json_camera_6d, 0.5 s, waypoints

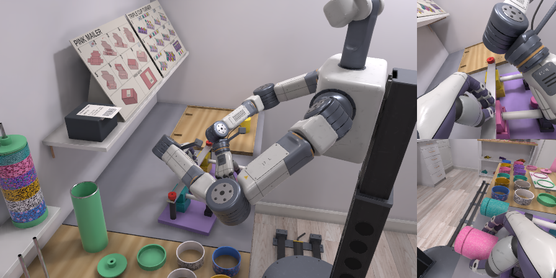R 117 175 1265, 51 81 30, -26 48 -84, 53, tips 21 9 125, 24 78 126, 6 76 126, -10 43 56, -22 42 51. L -58 100 1299, 32 72 61, -1 65 -76, 3, tips 16 -38 124, 24 -56 126, 6 -57 125, -10 -41 66, -21 -39 59. Base. Camera 861, 1 -87 -50
{"right": {"position": [0.117, 0.175, 1.265], "rotation": [0.819, -0.352, -0.453, -0.260, 0.477, -0.840], "gripper": 0.053, "thumb": [0.021, 0.009, 0.125], "index": [0.024, 0.078, 0.126], "middle": [0.006, 0.076, 0.126], "ring": [-0.010, 0.043, 0.056], "little": [-0.022, 0.042, 0.051]}, "left": {"position": [-0.058, 0.100, 1.299], "rotation": [0.946, -0.240, -0.219, -0.011, 0.650, -0.760], "gripper": 0.003, "thumb": [0.016, -0.038, 0.124], "index": [0.024, -0.056, 0.126], "middle": [0.006, -0.057, 0.125], "ring": [-0.010, -0.041, 0.066], "little": [-0.021, -0.039, 0.059]}, "base": [0.000, 0.000, 0.000]}

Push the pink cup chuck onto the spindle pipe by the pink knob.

{"right": {"position": [0.114, 0.176, 1.266], "rotation": [0.817, -0.351, -0.457, -0.263, 0.479, -0.838], "gripper": 0.073, "thumb": [0.016, 0.003, 0.125], "index": [0.023, 0.090, 0.125], "middle": [0.006, 0.090, 0.125], "ring": [-0.010, 0.041, 0.061], "little": [-0.021, 0.040, 0.056]}, "left": {"position": [-0.057, 0.116, 1.306], "rotation": [0.943, -0.250, -0.222, -0.011, 0.640, -0.768], "gripper": 0.019, "thumb": [0.010, -0.023, 0.126], "index": [0.024, -0.056, 0.126], "middle": [0.006, -0.058, 0.126], "ring": [-0.010, -0.041, 0.066], "little": [-0.021, -0.039, 0.059]}, "base": [0.000, 0.000, 0.000]}
